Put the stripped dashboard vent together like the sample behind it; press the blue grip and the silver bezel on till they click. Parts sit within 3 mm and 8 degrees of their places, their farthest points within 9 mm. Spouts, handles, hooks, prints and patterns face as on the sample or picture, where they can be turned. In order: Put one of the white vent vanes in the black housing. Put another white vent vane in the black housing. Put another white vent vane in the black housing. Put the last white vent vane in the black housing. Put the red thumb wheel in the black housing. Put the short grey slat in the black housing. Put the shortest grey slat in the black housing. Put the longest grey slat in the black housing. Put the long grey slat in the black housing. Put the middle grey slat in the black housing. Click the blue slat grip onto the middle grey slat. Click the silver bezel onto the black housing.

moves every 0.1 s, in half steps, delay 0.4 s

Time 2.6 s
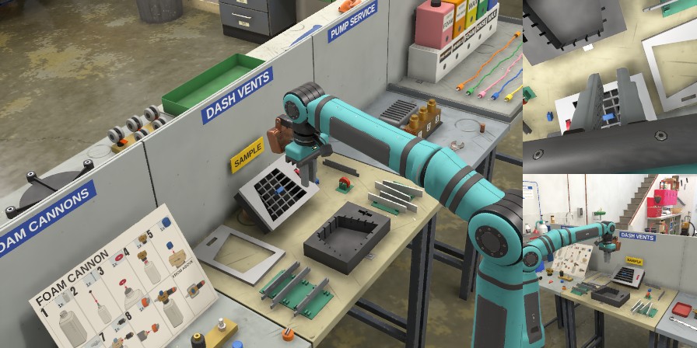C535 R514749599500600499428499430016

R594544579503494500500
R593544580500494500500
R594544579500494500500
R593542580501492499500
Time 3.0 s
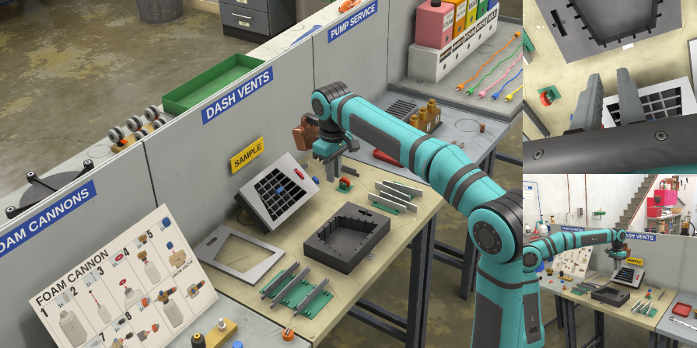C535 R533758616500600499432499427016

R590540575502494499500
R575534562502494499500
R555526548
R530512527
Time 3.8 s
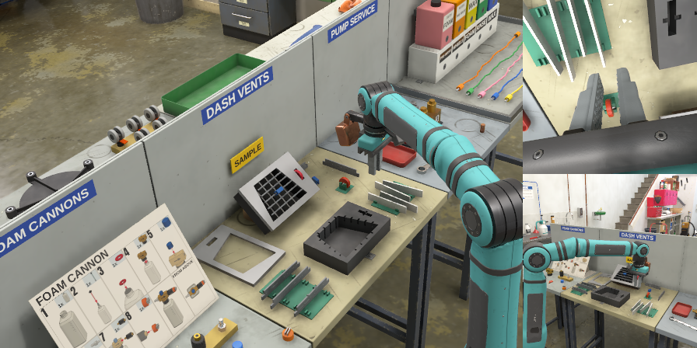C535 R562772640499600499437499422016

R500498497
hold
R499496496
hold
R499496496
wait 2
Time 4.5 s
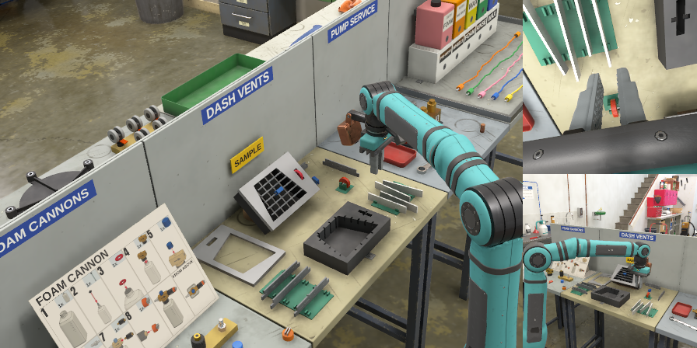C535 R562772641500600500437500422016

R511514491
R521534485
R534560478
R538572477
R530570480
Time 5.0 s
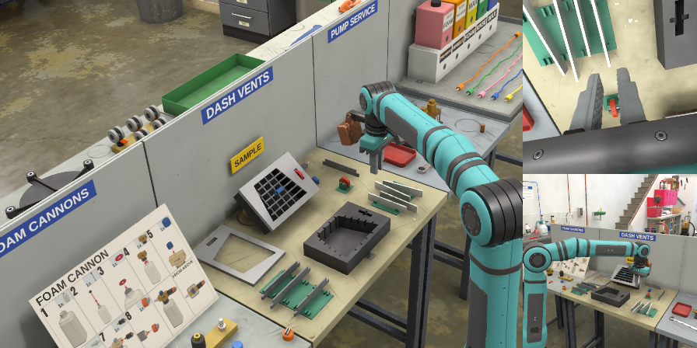C535 R562772640500600500437500422016

R518554488502498499500
R508530494
hold
hold
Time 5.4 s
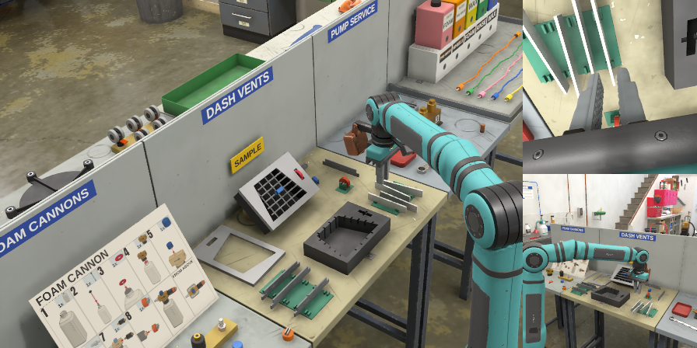C535 R567781638500600500437499422016

hold
hold
R500510497
R503526498
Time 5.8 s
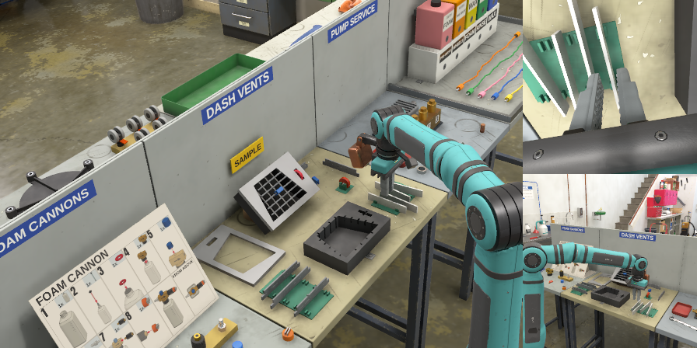C535 R569789636500600500438500422016

R503536498
R503538498500502500500
R500532497
R500526497
R499516498
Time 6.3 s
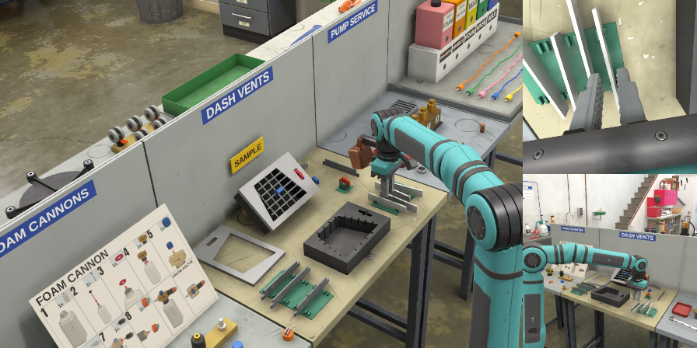C535 R569791636500600500438500422016

hold
hold
R500496497
hold
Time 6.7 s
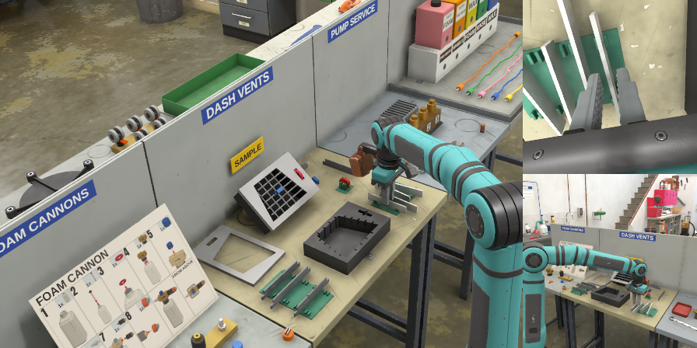C535 R570797636500600500437500422016

hold
hold
R500498497500500500484
hold
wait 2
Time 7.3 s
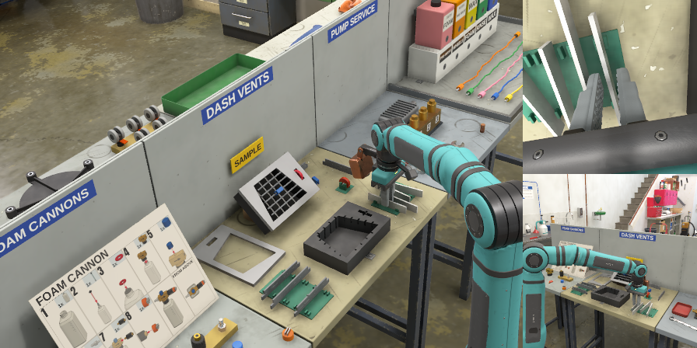C535 R570798636500600500437500422016

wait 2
R499486498
R497468497
R489446486
R473432467
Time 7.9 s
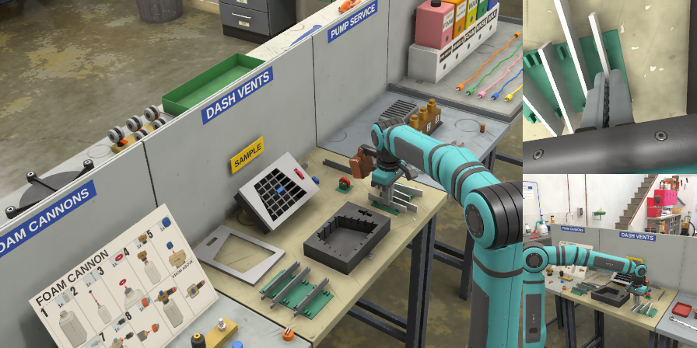C535 R570798636500600500437500422002

R453436443
R437454425
R427476413
R422486411
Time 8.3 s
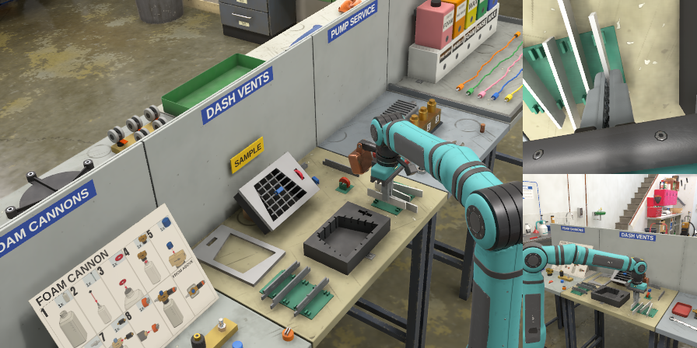C535 R569792635500600500437500422002

R423490408
R423490408
R423490408
R423490408
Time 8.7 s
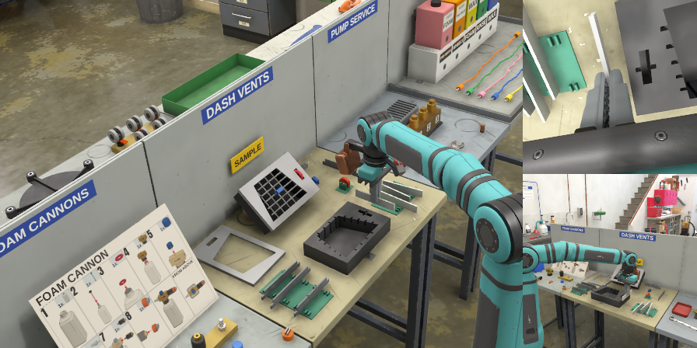C535 R557785622501600501437501422002

R422492411
R424490413
R438500427498498501500
R460514450
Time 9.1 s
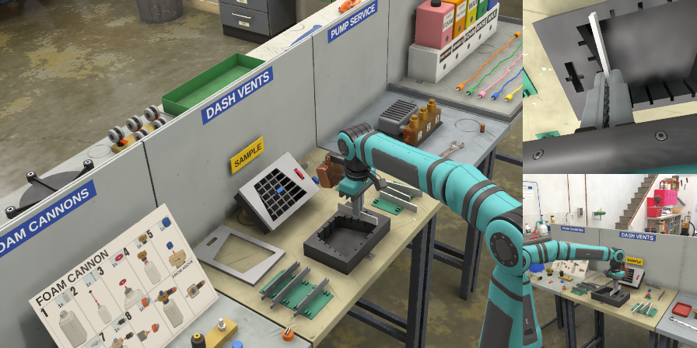C535 R543783606501600501437501422002

R480522475
R493514491
hold
hold
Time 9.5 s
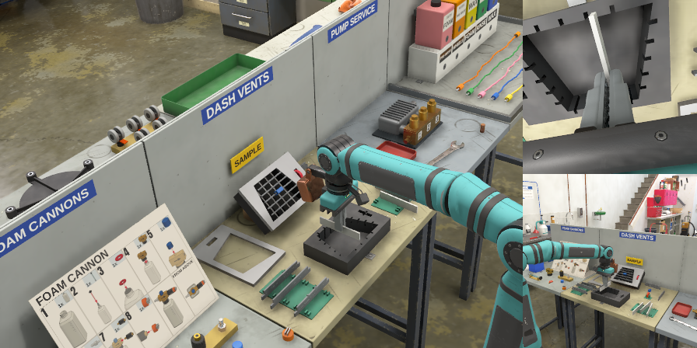C535 R530783591501600500438501422002

hold
hold
hold
hold
R503498500
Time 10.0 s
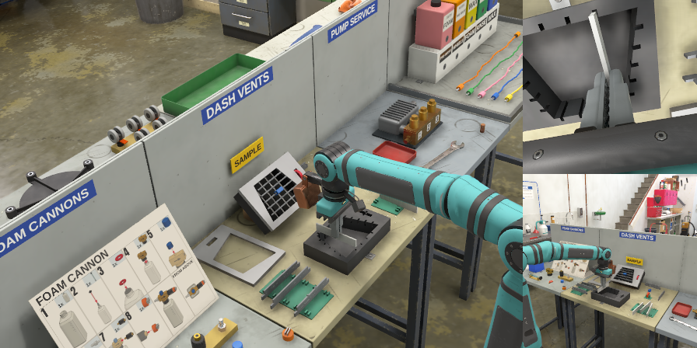C535 R529785589500600500438500422002

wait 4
R502502499500502500500
R502506499
R502510499
R502510499
R500512497
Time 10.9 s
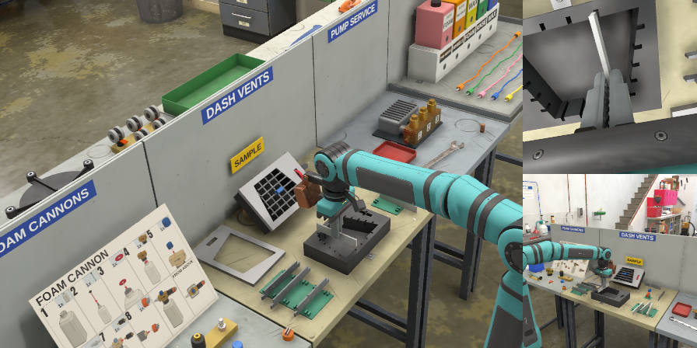C535 R529786590500600500437500422002

R500512497
R502512499
R502510499
R502510499
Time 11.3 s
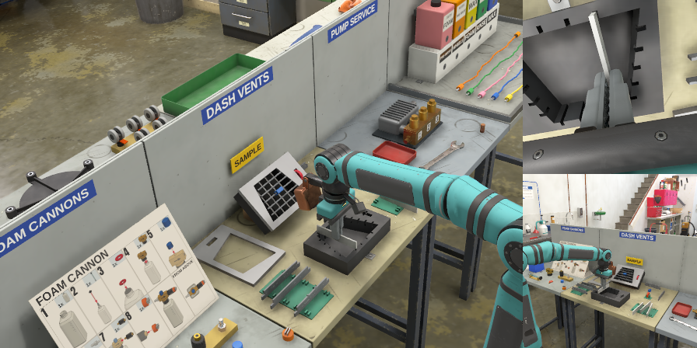C535 R529788590500600500437500422002

R502512499
R502512499
R502512499
R502512499
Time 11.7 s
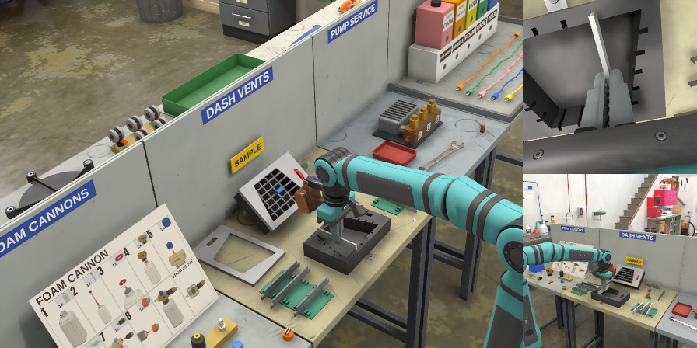C535 R529790590500600500437500422002

R502512499
R502512499
R502510499
R502512499
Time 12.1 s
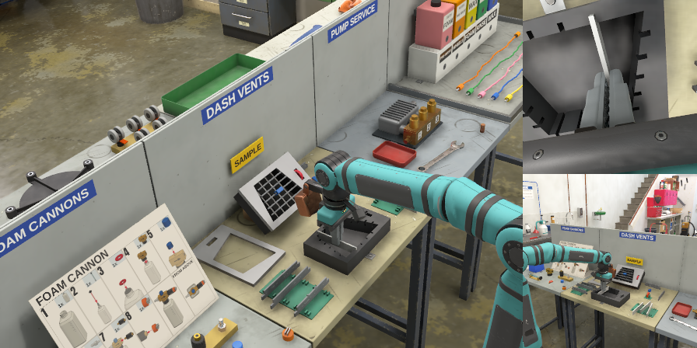C535 R529793590500600500437500422002

R502512499
R500512500
R500512500
R502510499
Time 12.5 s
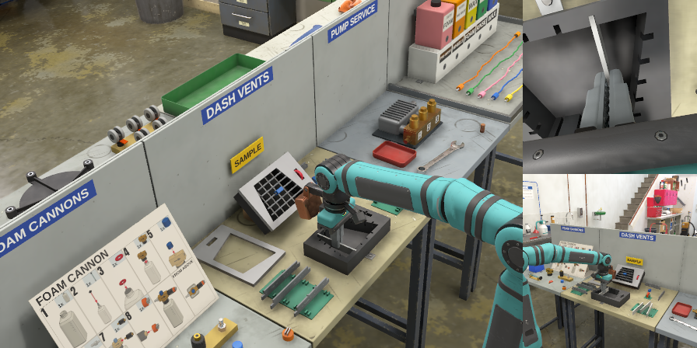C535 R529795590500600500437500422002

R502506499
hold
hold
R502500499500500500510
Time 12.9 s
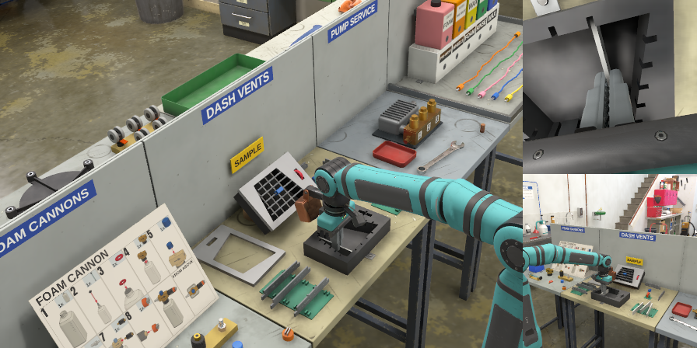C535 R529798590500600500437500422002

R502500499500500500509
hold
hold
R502486499
R502466499
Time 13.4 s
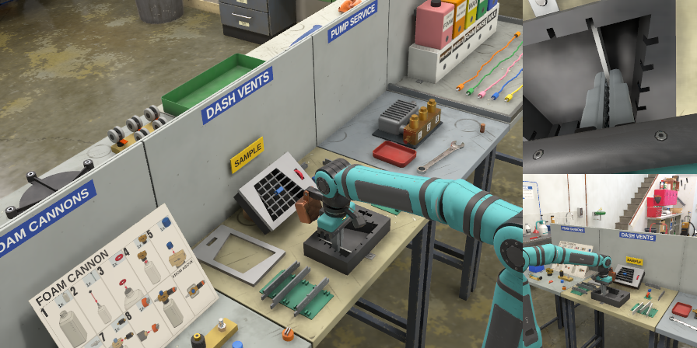C535 R529798590500600500437500422007

R508446507
R524440520
R547450542500502500500
R571468566
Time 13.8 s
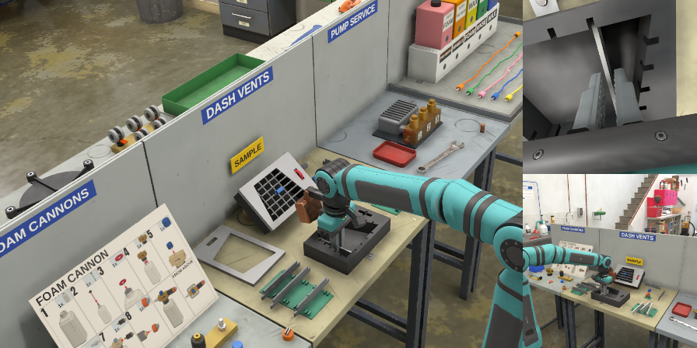C535 R529798590500600500437500422011

R587486581500504500500
R595494590
R597496591502504499500
R597494591502504499500
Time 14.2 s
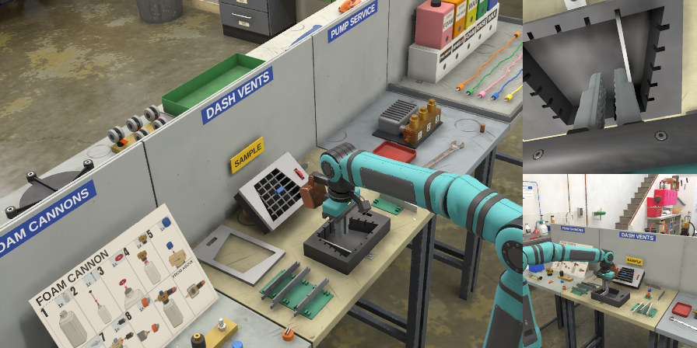C535 R534788594500600500437500423011

R596494589
R596494589
R594494590502502499500
R594494590500504497500
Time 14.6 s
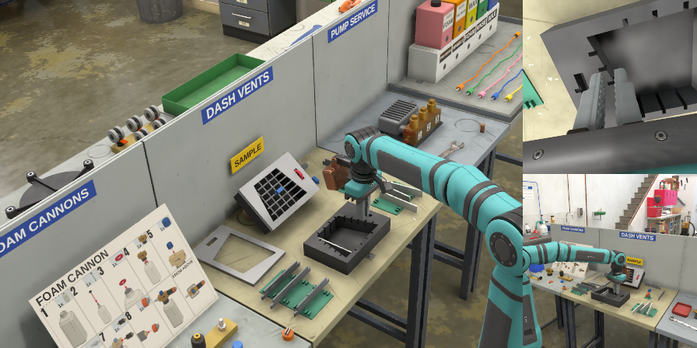C535 R551787611499600500435499424011

R583502576
R559514554
R534518529501502499500
R514512512
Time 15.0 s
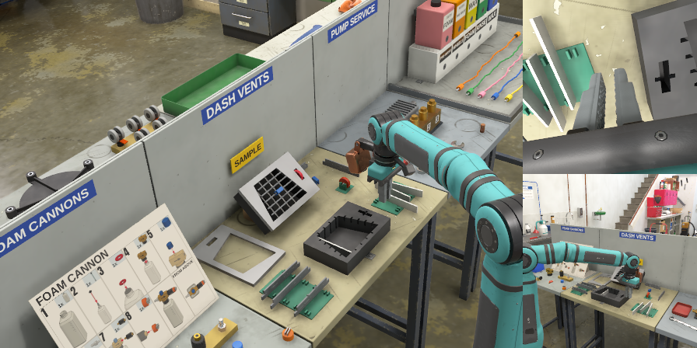C535 R568786627499600500434499425011

hold
hold
hold
hold
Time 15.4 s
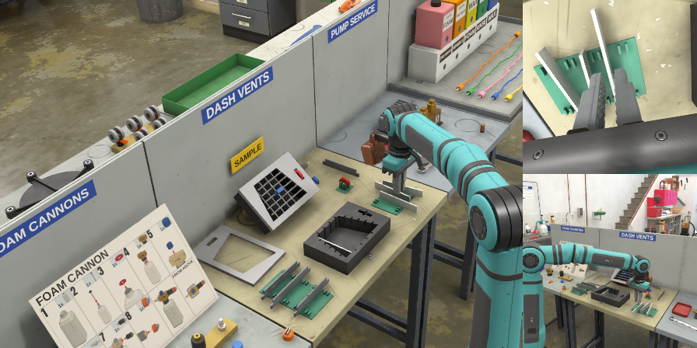C535 R578789637500600499432499426011

hold
R499496496
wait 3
R499512499500498500504
R499526499
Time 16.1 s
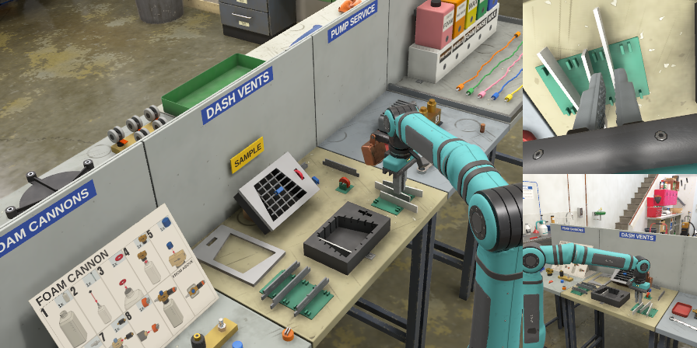C535 R578789637500600500432500426011

R497536497
R497534497
R499530499
R500524497
R500516497
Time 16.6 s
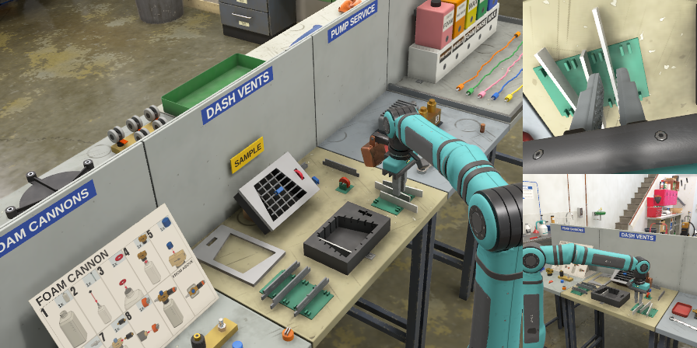C535 R578791637500600500433500426015

hold
hold
hold
R500496497500500500485
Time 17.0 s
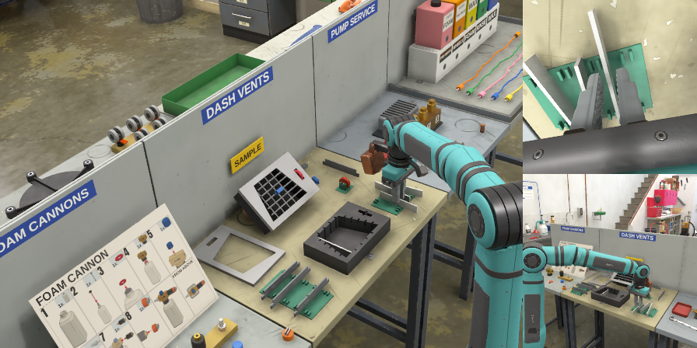C535 R578797637500600499433500426015

hold
hold
hold
hold
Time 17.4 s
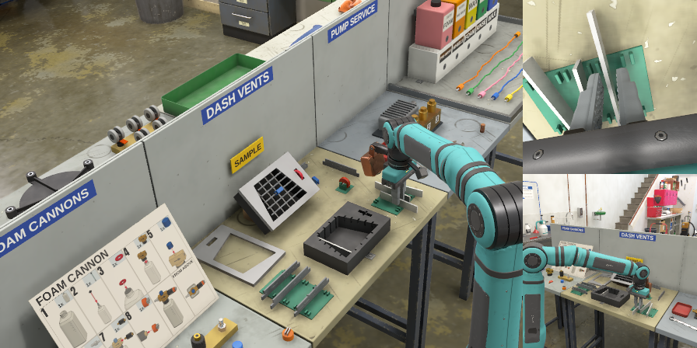C535 R578798637500600500433500426011

hold
R499494499
R497474497
R493450493
R470432470
R445432445500498500500
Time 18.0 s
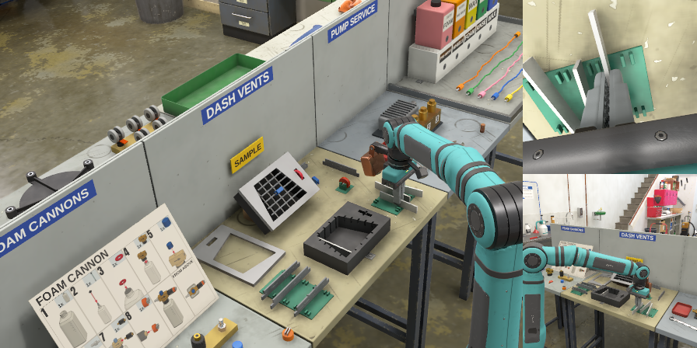C535 R578798637500600499433500426002

R420450424500496500500
R410472412500496500500
R405488408
R402492405498496501500
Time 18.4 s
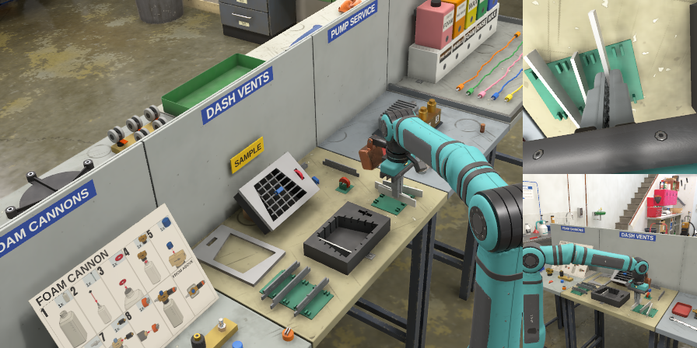C535 R575790634500600500433500426002

R402492405
R402492407498496501500
R403492407
R408496412500496503500
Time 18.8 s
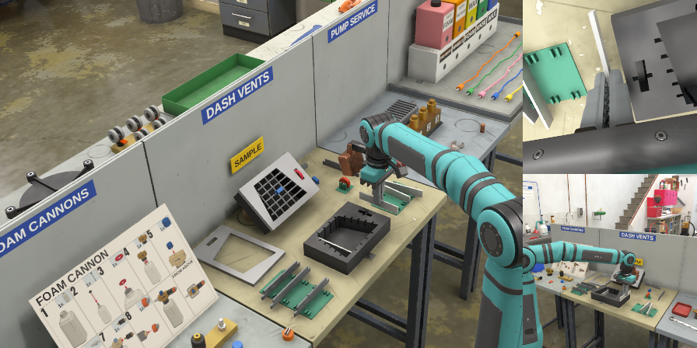C535 R556784617501600500435501424002

R430508431
R456520456
R479520481
R494510492
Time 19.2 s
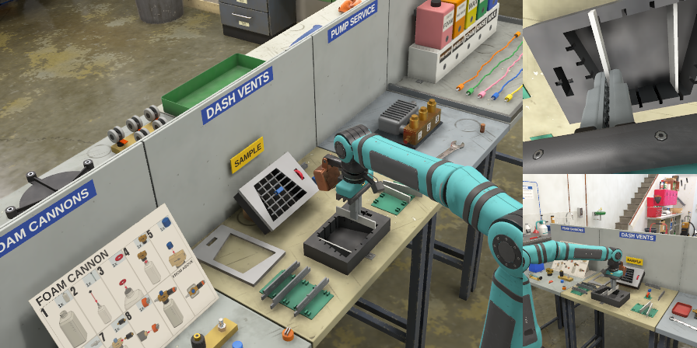C535 R541783603501600500436501423002

R500502497500500500500
hold
hold
hold
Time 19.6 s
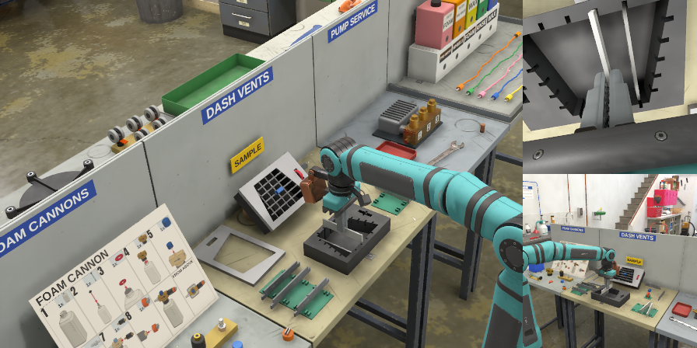C535 R533786595500600500437500422002

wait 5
R502500499
R502502499
R502508499
R500510500
R500512500
R502512499
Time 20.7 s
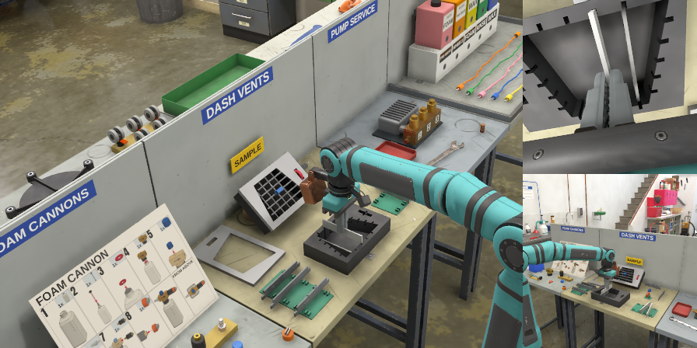C535 R533786595500600500437500422002

R502512499
R502510499
R502510499
R502510499
